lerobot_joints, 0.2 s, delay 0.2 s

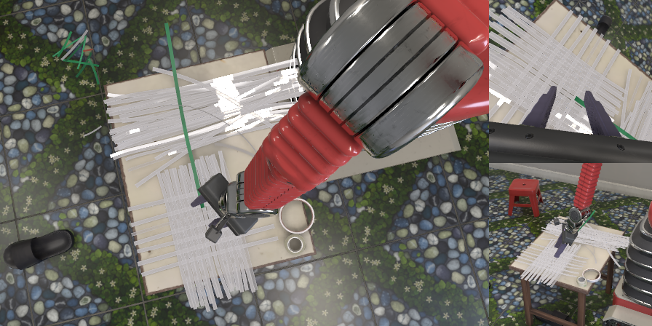R joints -30 66 102 -136 16 -44, 577 260 47, 44 3 -90, 44 -88 18, 56. Camera 487 271 978, -3 -11 -99, -97 23 0
{"j1.pos": -30.0, "j2.pos": 66.3, "j3.pos": 101.6, "j4.pos": -135.6, "j5.pos": 16.1, "j6.pos": -44.1, "grip.pos": 43}

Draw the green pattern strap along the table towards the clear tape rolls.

{"j1.pos": -25.0, "j2.pos": 64.3, "j3.pos": 99.1, "j4.pos": -134.4, "j5.pos": 1.2, "j6.pos": -64.1, "grip.pos": 30}
